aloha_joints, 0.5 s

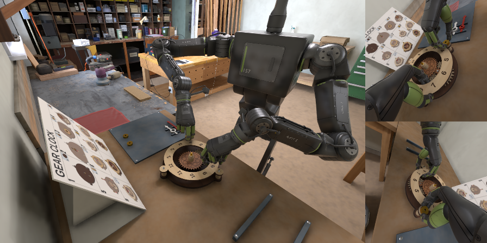R joints 86 52 -108 119 59 -38 30, 424 -116 908, -1 0 -100, 64 77 0, 16, tips 12 32 124, 23 62 125, 6 64 126, -10 42 56, -22 42 51. L joints 37 27 -45 107 46 -73 0, 466 46 896, 2 -1 -100, -62 78 -2, 27, tips 15 -26 124, 24 -66 125, 6 -70 125, -10 -43 56, -22 -42 51. Torso joints 459. Base. Camera 886 252 1362, -63 -55 -54, -67 75 2
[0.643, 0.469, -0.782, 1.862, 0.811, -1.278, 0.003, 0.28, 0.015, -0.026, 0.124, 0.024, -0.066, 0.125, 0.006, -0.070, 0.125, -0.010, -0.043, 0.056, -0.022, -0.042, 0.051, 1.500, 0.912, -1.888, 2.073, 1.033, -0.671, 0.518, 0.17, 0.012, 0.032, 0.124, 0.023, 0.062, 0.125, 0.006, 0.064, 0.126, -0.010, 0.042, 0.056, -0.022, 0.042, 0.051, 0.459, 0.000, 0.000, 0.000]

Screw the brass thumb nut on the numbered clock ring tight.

[0.641, 0.470, -0.781, 1.864, 0.805, -1.279, 0.010, 0.13, 0.021, -0.043, 0.120, 0.023, -0.060, 0.124, 0.005, -0.058, 0.122, -0.010, -0.043, 0.056, -0.022, -0.042, 0.051, 1.436, 0.907, -1.822, 2.127, 0.840, -0.808, 0.812, 0.01, 0.020, 0.054, 0.115, 0.022, 0.052, 0.121, 0.006, 0.050, 0.119, -0.010, 0.042, 0.056, -0.022, 0.042, 0.051, 0.459, 0.000, 0.000, 0.000]
